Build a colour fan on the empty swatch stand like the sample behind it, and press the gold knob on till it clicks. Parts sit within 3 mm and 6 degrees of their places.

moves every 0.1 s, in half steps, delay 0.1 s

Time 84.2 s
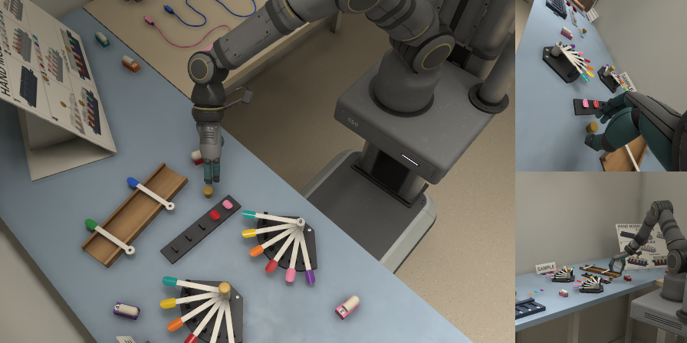C557 R478712386500600495493495400031t512517604i517561605m503561605e541623423

R480498480
hold
hold
hold
hold
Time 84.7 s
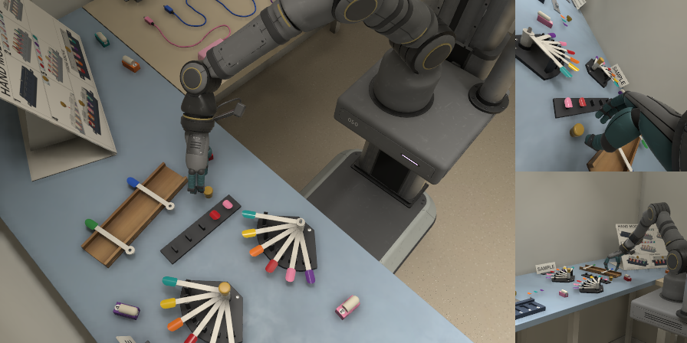C557 R473712381499600495484495401031t512517604i517561605m503561605e540625421

hold
hold
R499500502
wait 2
R504508501
R508516501
R513528500
R515536499
R511538498
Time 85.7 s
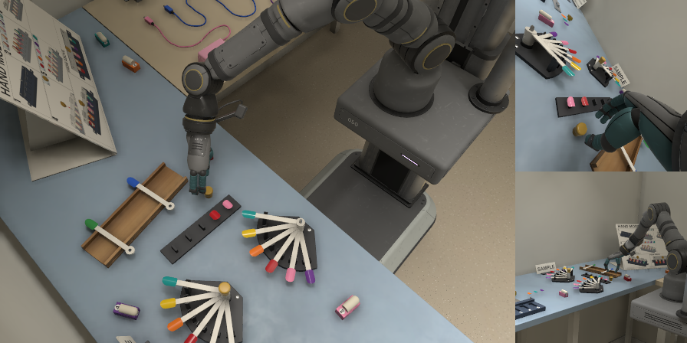C557 R474714381499600495484495401031t512517604i517561605m503561605e540625421

R507536498
R503532499
R502526501
R500516500
hold
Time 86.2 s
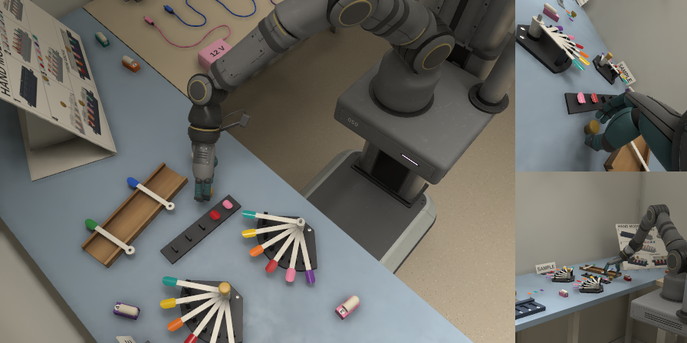C557 R476721381499600495484495401031t512517604i517561605m503561605e538627421

hold
hold
hold
Rt500506500i500495500m500495500
hold
Ri500494500m500494500
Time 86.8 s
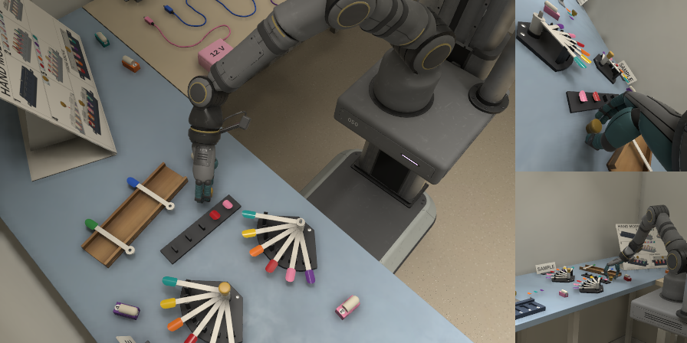C557 R476722381499600495484495401026t512520605i517559606m503558606e537628421

Rt500505500i500494500m500494500
Ri500494500m500494500
Rt500502500m500494500
Ri500498499m500499499
Rt501507498i500495498m500499499
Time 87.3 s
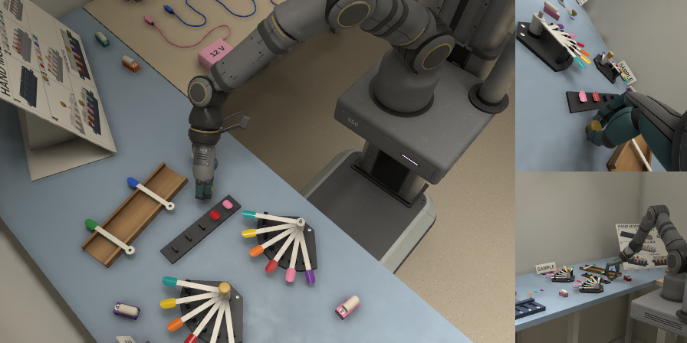C557 R476722381499600495484495401016t512523605i518552606m503551606e537628421

Rt501513496i500493497m500498498
Rt502516495i500491497m500496498
R500494500t502514496
R500480500i499490497m500495498
R503462499
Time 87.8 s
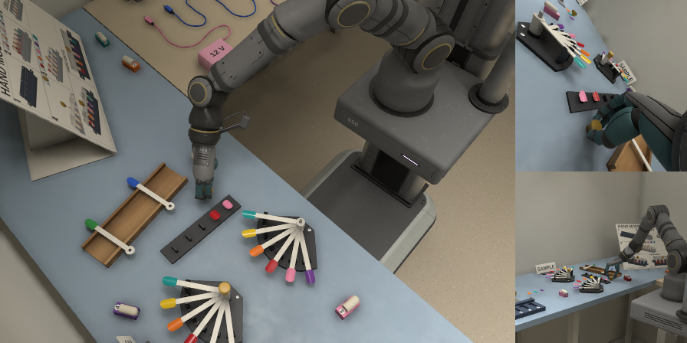C557 R476722381499600495484495401014t512525604i518552605m503551605e537628421

R505444498500498500500
R527430489500488500500
R563426472500470500500
R601426455500454500500
R627432441501440498500e564452493
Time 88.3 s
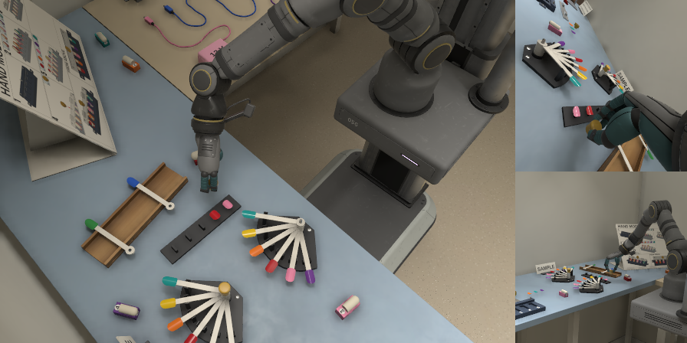C557 R481710379499600495492495400014t513525604i518552605m503551605e542622421

R642444436501434498500e563460491
R649464432499428497500
R651482435499430497500
R643498438499432497500
R621506447500442500500
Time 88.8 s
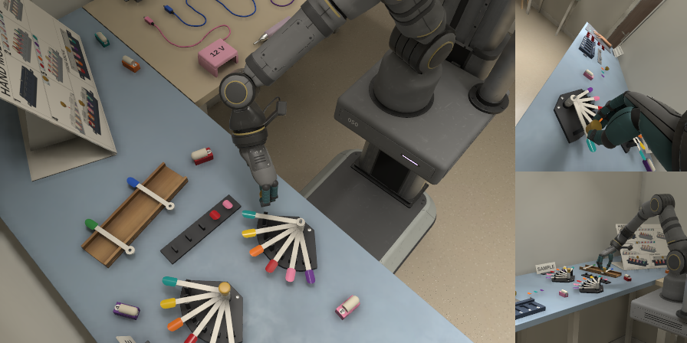C557 R509702366502600495536494407014t513525604i518552605m503551605e554614420

R591508460500456500500
R558506474500472500500
hold
R513502494499494497500
hold
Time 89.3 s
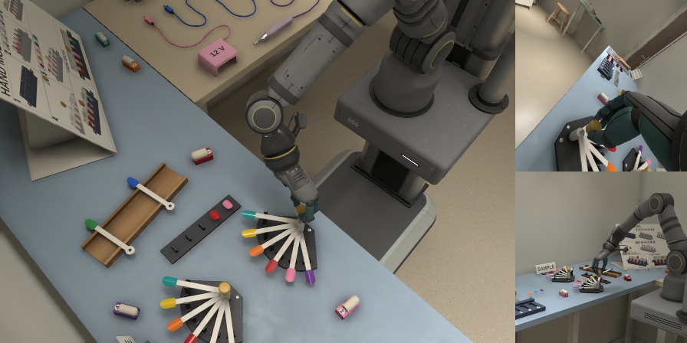C557 R524703360503600495558495419014t513525604i518552605m503551605e558613418

hold
Rt501514496m501497499
hold
R498508499503500499500
R498518499
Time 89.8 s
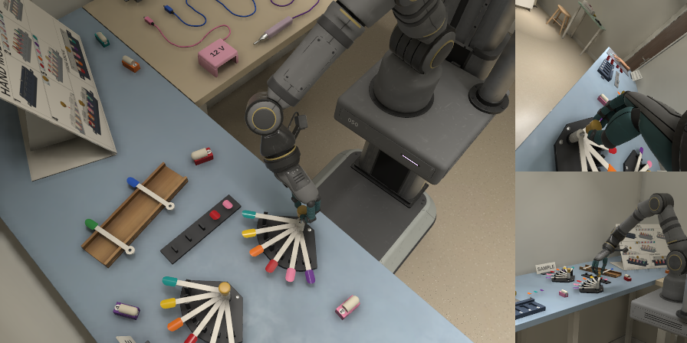C557 R524703360504600495558494419014t512525604i518552605m503551605e557613418

R499524497
R499526497503500499500
R500522500
R500518500
hold
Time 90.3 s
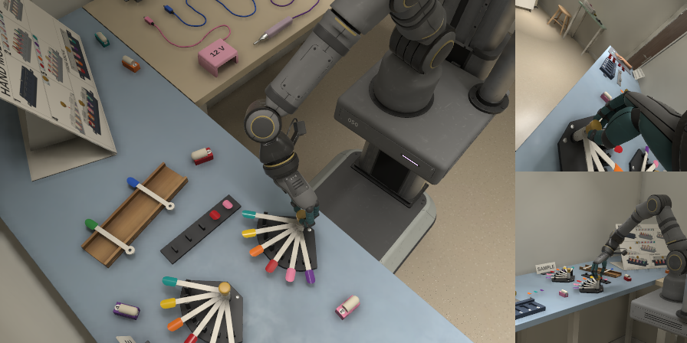C557 R524708359505600497558495419014t512525604i518552605m504551605e555615416

hold
R497502501
hold
hold
hold
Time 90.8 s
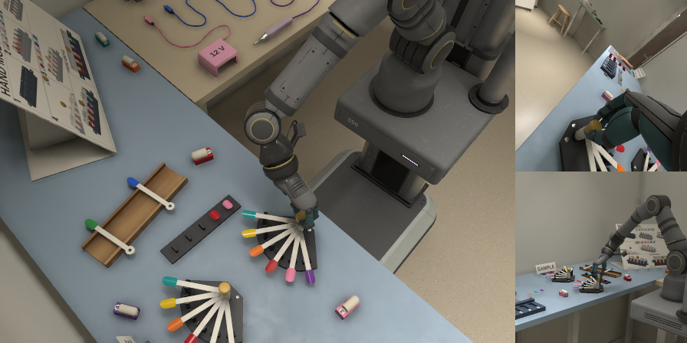C557 R524709359505600497558495419014t512525604i518552605m503551605e555616416

R500504500t503522492i499485494m500493497
R500508500t504532485i499478490m500489495
R500510500t504532484i499477490
R500512500t505533484i499476489m501489495
R500512500t505532484
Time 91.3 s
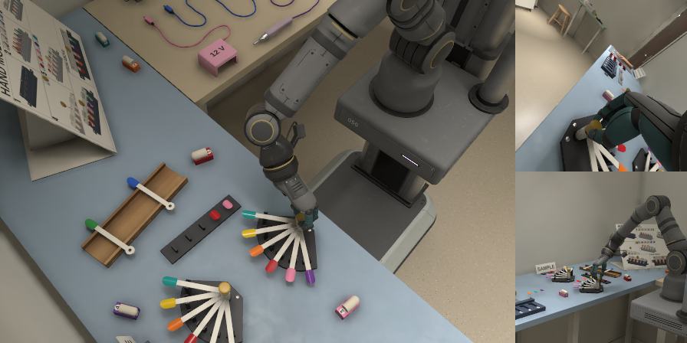C557 R524710359505600497558495419012t512527604i517552605m502550605e554616415

R499514502
R499518502
R499522502
R500524500
R500526500
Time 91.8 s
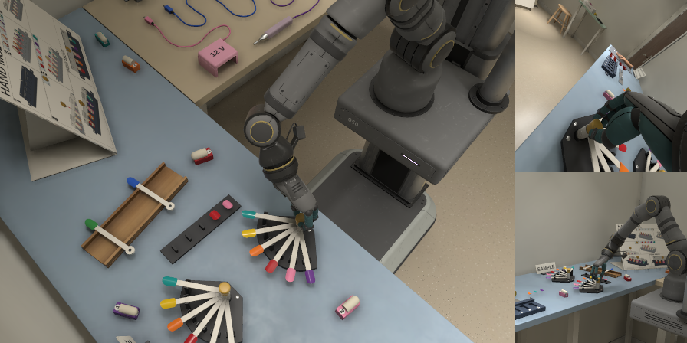C557 R524711359504600496558494419012t512527604i519551605m503551605e554616415

hold
hold
R500520500
R500516500
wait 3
R500510500t505530485i497479490
R500504500t504529486
R500498500t504528487i497480491
